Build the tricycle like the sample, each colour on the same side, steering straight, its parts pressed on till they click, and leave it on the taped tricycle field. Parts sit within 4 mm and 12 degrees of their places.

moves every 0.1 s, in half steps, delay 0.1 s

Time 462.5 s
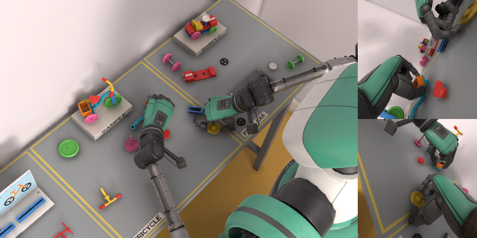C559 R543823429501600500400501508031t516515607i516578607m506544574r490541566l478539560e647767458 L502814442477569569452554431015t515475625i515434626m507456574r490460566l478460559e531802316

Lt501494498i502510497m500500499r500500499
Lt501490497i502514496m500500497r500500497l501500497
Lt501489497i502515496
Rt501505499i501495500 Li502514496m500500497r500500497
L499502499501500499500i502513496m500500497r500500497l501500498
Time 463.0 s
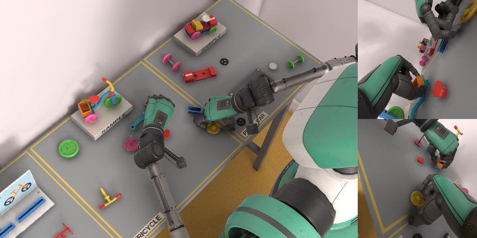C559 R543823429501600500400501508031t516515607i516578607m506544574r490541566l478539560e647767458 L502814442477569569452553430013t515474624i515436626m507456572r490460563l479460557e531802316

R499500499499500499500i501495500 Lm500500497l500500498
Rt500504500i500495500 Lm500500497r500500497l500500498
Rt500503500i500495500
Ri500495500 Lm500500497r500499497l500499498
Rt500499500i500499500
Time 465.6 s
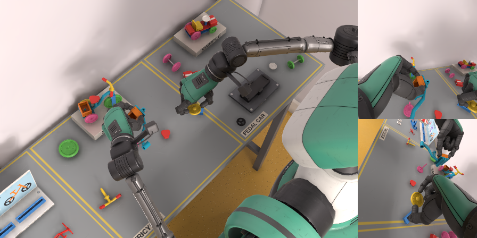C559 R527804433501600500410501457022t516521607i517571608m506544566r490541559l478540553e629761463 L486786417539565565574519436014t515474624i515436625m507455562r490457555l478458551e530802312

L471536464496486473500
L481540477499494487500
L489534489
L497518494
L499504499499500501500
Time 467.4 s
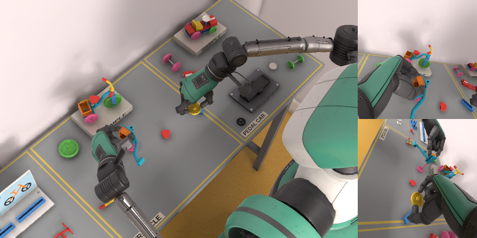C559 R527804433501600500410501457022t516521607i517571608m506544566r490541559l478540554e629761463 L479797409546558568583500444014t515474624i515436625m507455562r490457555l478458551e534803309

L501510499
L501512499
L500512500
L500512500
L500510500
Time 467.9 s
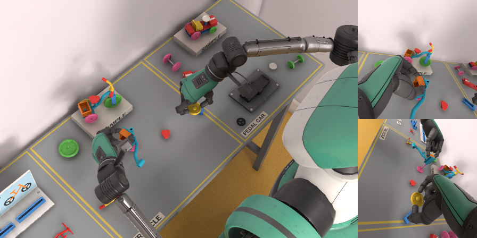C559 R527804433501600500410501457022t516521607i517571608m506544566r490541559l478540554e629761463 L479799409546558567583500444014t515474624i515436625m507455562r490457555l478458551e534803308

hold
hold
hold
L500512500
L500526500
L501536499
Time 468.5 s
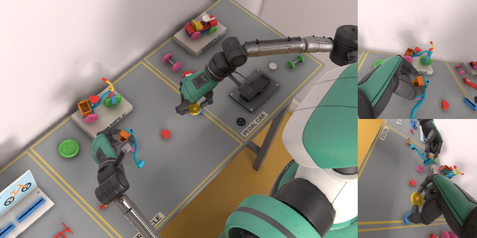C559 R527804433501600500410501457022t516521607i517571608m506544566r490541559l478540554e629761463 L479801409546558567583500444014t515474624i515436625m507455562r490457555l478458551e535803308

L500536500
L500530500
R499500499 L500522500
R483500491 L501512499
R459500481
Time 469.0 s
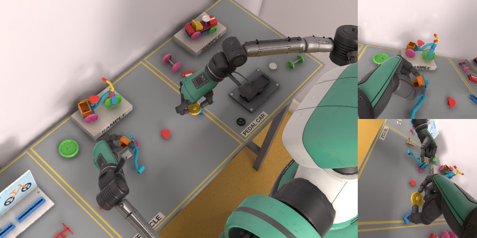C559 R527804433501600500410501457022t516521607i517571608m506544566r490541559l478540554e629762463 L479809409546558567583500444014t515474624i515436625m507455562r490457555l478458551e537803307

R431498466
R410498456e404510482 L497498500
R399500450t501502499m500500501r500500501e394506474
R397498449t501503499i500495498r500501500e394502466
R397498449t501504499i500494498m500500499r500501499l501501499e397500457
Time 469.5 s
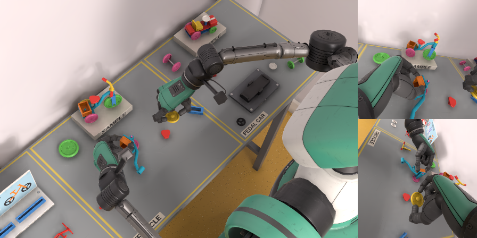C559 R509804425502600500410501456022t516521607i517571608m506544566r490541559l478540554e610764459 L479810409546558567583500444014t515474624i515436625m507455562r490457555l478458551e537803307

R400498452t500505498m500500498r500501498e404496453
R414502458i501493498m500500497l500501498e420494455
R434506467t500506498r499501498
R463510482i501492497
R487514493
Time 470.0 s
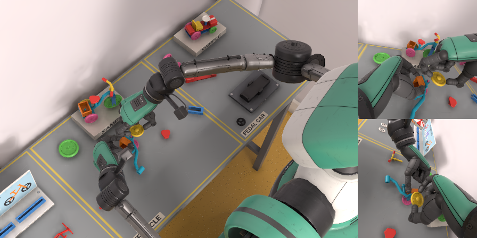C559 R486805413502600500410502456022t517521607i517571608m506545564r490543557l478542552e587763448 L479810409546558567583500444014t515474624i515436625m507455562r490457555l478458551e537803307

Rt500505498i501493497m500501499r500500499l500500499
R501502501t500503499i501495499
R501500501501500501500t499502499i500496499m500500501r500499501l501500501
R500500500i501496499m500499503r500499502l501499502
Rr500499503 Lt502488497i502512497
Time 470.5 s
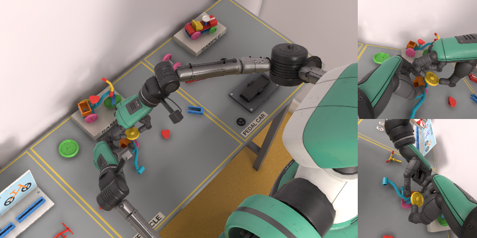C559 R484806413501600500410501456022t517521607i517571608m506545563r490543556l478542551e586764447 L479810409546558567583500444014t515474624i515436625m507455562r490457555l478458551e537803307

Rm500499502l500499502
R500502500
R499508499499500499500
R497512497
R499510499
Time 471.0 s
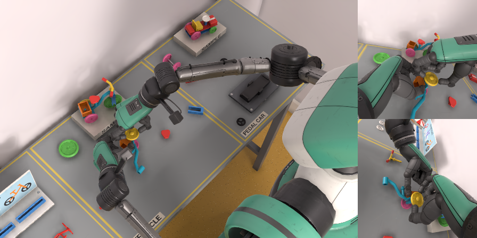C559 R484807413501600500410501456021t517521607i517571608m506544566r490542559l478540554e586764447 L479810409546558567583500444014t516474624i515436626m507455562r490457555l478458551e537803307

R500510500
R500510500
R500508500
hold
hold
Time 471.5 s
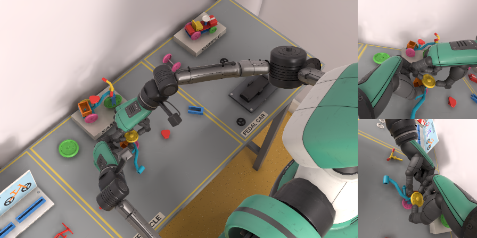C559 R484810412501600500410501456021t517521607i517571608m506544566r490542559l478540554e585765446 L479810409546558567583500444014t516474624i515436626m507455562r490457555l478458551e537803307

Ri500497499m500500501
Rt500501500i500499500m500500501
Rt500499500i500501500m500500499
R500498500t500498500m500500499
Rt500497500i500502500
Rt500497500i500503500
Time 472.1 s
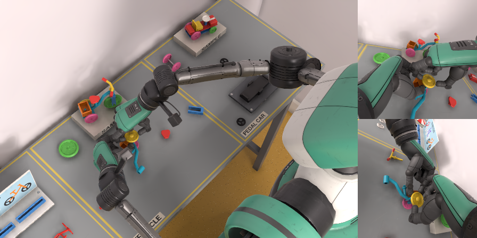C559 R484810412502600500410501456023t517520607i517572608m506544566r490542559l478540554e585765446 L479810409546558567583500444014t516474624i515436626m507455562r490457555l478458551e537803307

Ri499505500m500500503r500500502l500500502
Rm500500506r500499504l501499503
Ri499502499m500500506r500499505
R501500499m500500505r500498503l501499503 Lt500489497
R501498499r500500502
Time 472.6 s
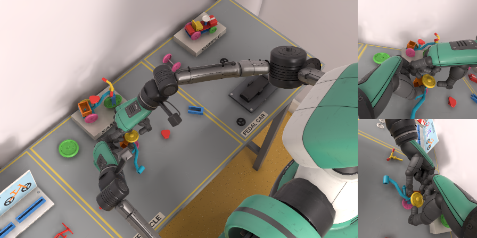C559 R484810412501600500410501456028t517517607i516577608m506543572r490541563l479539557e585765446 L479810409546558567583500444014t516474624i515436626m507455562r490457555l478458551e537803307

R500492500r500500502l500500502
R500484500m500500501
R500480500
R500480500
hold
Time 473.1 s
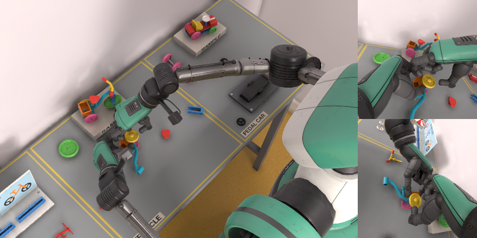C559 R484807412501600500410501456028t517517607i516577607m506543574r490540566l478539559e585764446 L479810409546558567583500444014t515474624i515436626m507455562r490457555l478458551e537803307

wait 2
Rt500503499i500497500
Rt500506499i501495500
Rt500505500
Ri500495500
R500498500i500495500
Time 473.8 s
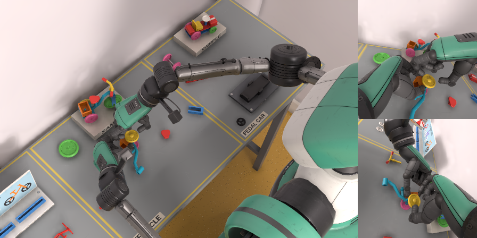C559 R484806412501600500410501456021t517522606i517573607m506543574r490540566l478539559e585764446 L479810409546558567583500444014t515474624i515436626m507455562r490457555l478458551e537803307

Rt500501500i500495500
Rt500496500i501495500
Ri501495500
Ri501495500
Ri500495500
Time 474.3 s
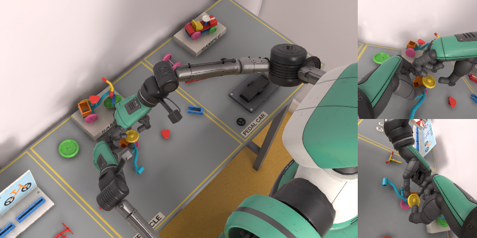C559 R484806412501600500410501456019t517520607i518565608m506543574r490540566l478539559e585763446 L479810409546558567583500444014t515474624i515436626m507455562r490457555l478458551e537803307

Ri500495500
Ri500495500
Ri501495500
Ri501495500
Ri501495500
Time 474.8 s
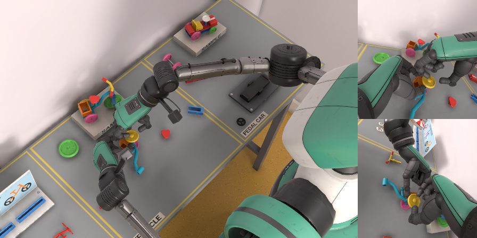C559 R484806412501600500410501456017t517519607i518558608m506543574r490540566l478539559e585763446 L479810409546558567583500444014t515474624i515436626m507455562r490457555l478458551e537803307

Ri500495500
Rt500503499i500498499
Rt501513497i502491494m500500498r500500498l501500499
Rt500504500i500498500m500501500r500500501l500500501
Rt501504501m500500501r500500501
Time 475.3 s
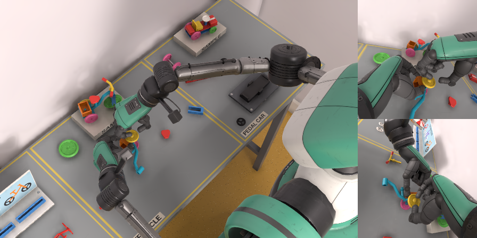C559 R484806412501600500410501456009t517523606i519551606m506543574r490540565l479539559e585763446 L479810409546558567583500444014t515474624i515436626m507455562r490457555l478458551e537803307

Rt500502501l500500501
Rt501504500
Rt500505500
Rt500505500
Rt500505500
